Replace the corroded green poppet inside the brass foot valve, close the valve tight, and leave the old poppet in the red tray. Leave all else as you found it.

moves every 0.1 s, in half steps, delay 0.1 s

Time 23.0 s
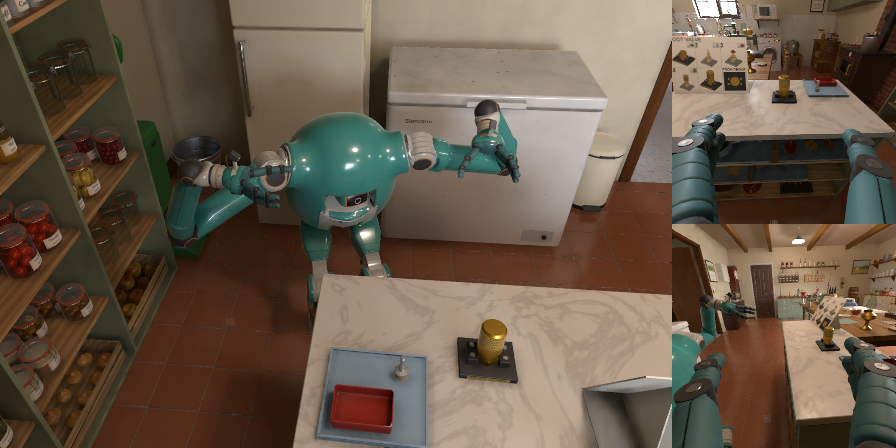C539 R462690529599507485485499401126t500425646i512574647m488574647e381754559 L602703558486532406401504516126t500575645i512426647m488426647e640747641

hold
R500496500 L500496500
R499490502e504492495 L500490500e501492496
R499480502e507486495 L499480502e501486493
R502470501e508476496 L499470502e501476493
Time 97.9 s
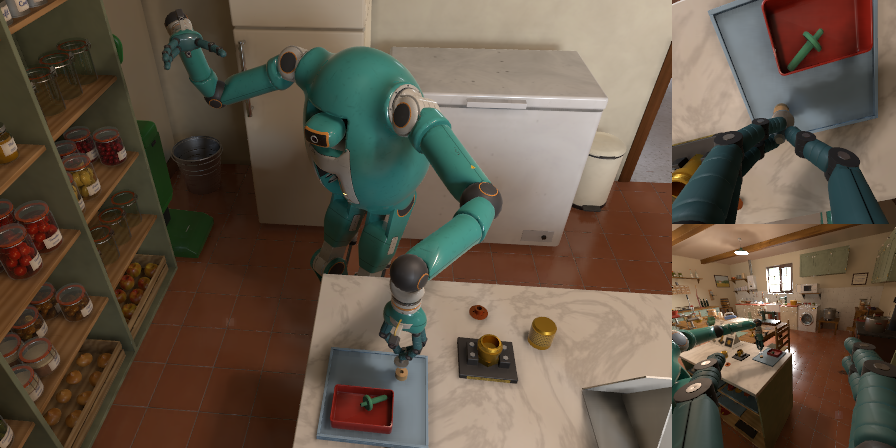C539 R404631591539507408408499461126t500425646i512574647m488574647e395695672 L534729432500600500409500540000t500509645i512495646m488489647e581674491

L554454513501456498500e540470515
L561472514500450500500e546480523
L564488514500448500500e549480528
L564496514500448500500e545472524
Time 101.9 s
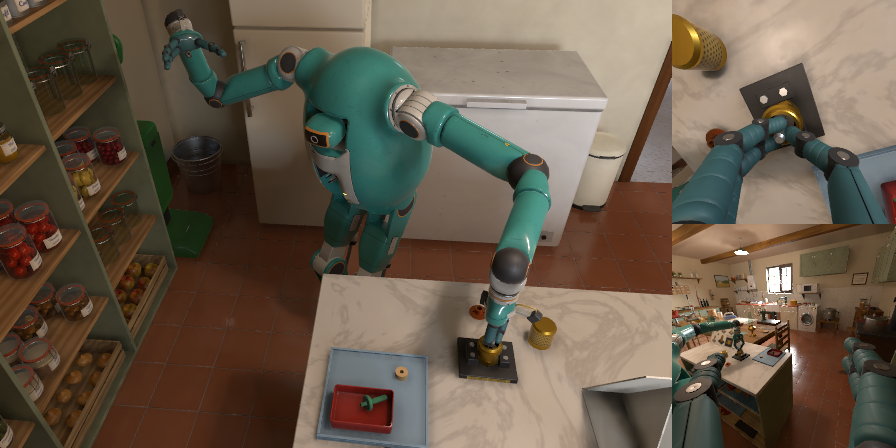C539 R404631591539507408408499461126t500425646i512574647m488574647e395695672 L585736442503600504447505415000t500508645i512495646m488490646e609671510

L500500500
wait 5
L502500501500498500500t500498499i500499500m500503499
Lt500504500i500493501m500497500
L500500500501498498500t500512500i500486501m500490500
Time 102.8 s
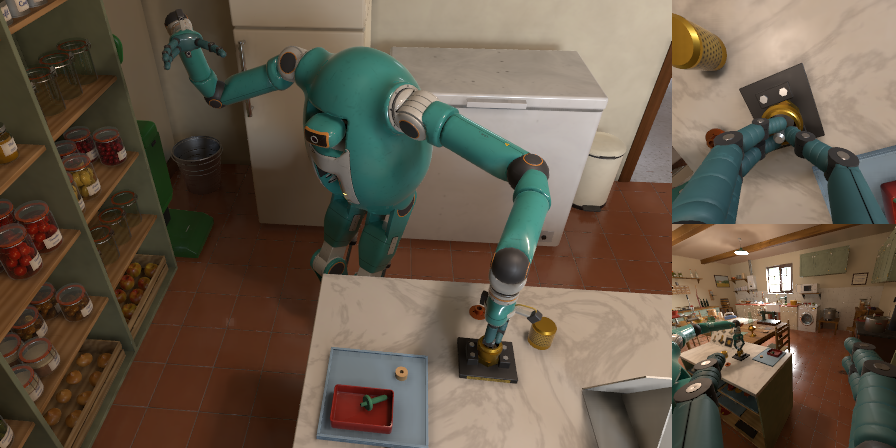C539 R404631591539507408408499461126t500425646i512574647m488574647e395695672 L585736443503600504448505415000t500509645i512494646m488490647e610671510

L500500500t500513501i500485501m500489500
L500498500500498500500i500488500m500490500
L500496500t500505500i500494500m500495500
L500488500i500498500
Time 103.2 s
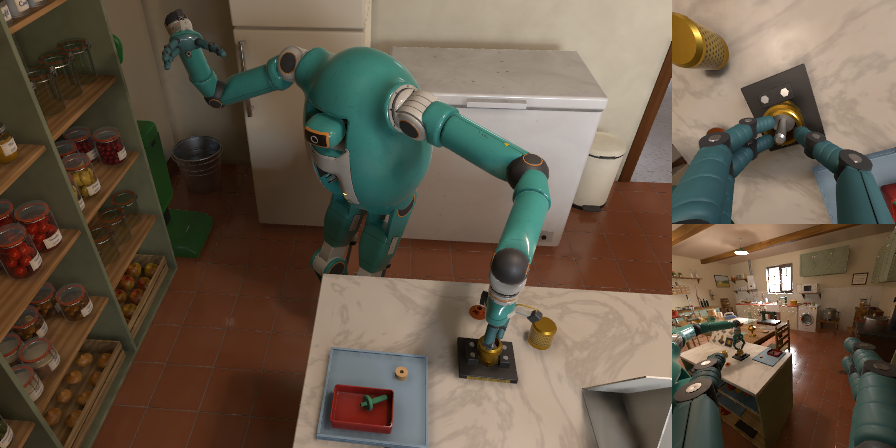C539 R404631591539507408408499461126t500425646i512574647m488574647e395695672 L585736443503600505449506414025t500521646i512479646m488480646e609671510

L500476500500504500500
L499458504
L500450516
L502468551499500502500
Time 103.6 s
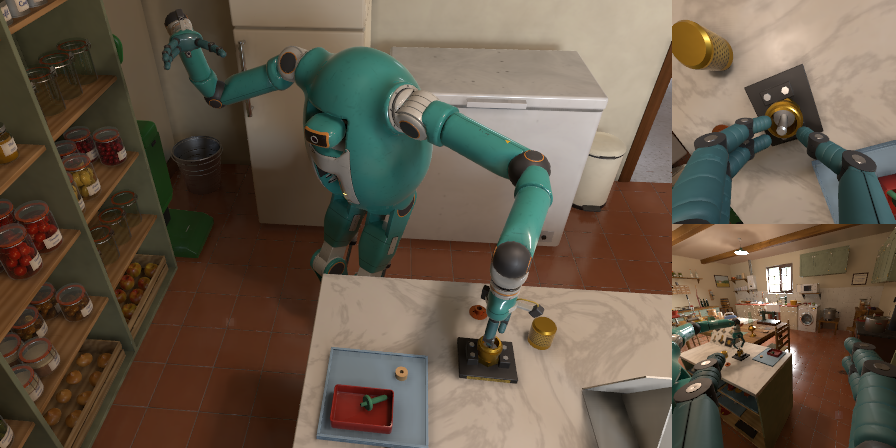C539 R404631591539507408408499461126t500425646i512574647m488574647e395695672 L585729443503600504448505415027t500523645i512478647m488479646e611667511

L507494589497500503500
L510508610496500502500e563540594
L509514614496500502500e555542597
L506528606497500503500e544532594
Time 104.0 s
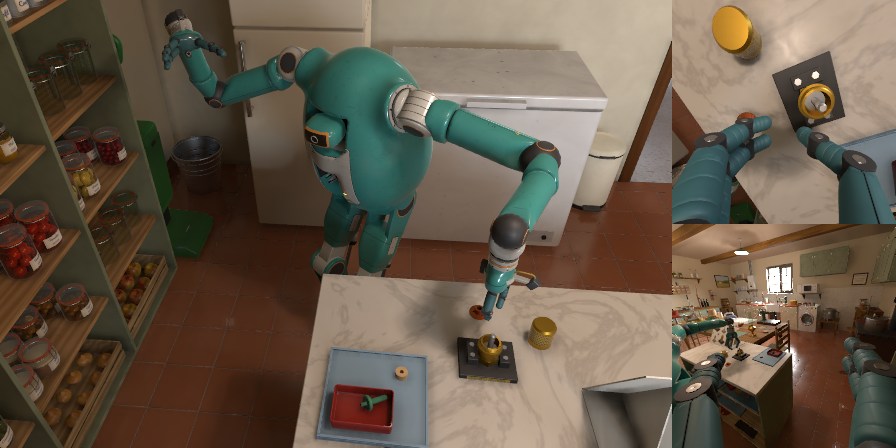C539 R404631591539507408408499460126t500425646i512574647m488574647e395695672 L586728463502600501448502415027t500523645i512478647m488479646e624674530

L504542589499500504500e532528584
L504556558e515528554
L503560528
L500548510
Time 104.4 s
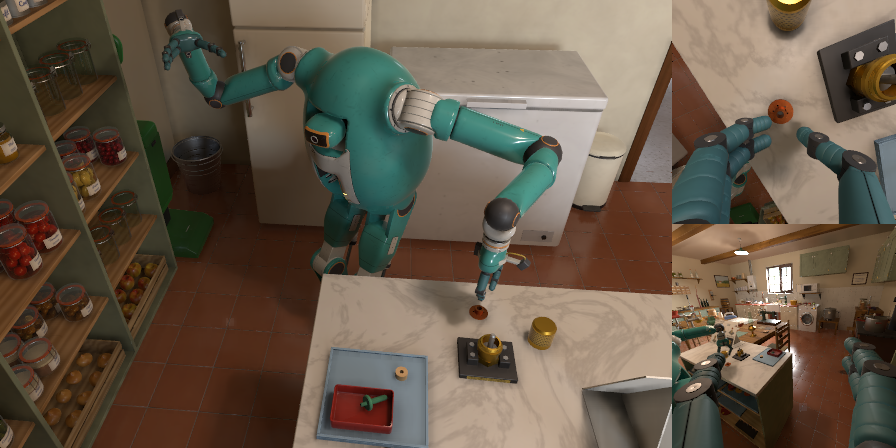C539 R404631591539507408408499461126t500425646i512574647m488574647e395695672 L588737480500600500448500415027t500523645i512478647m488479646e629679543

L499532502
L500516500
L500506500
hold
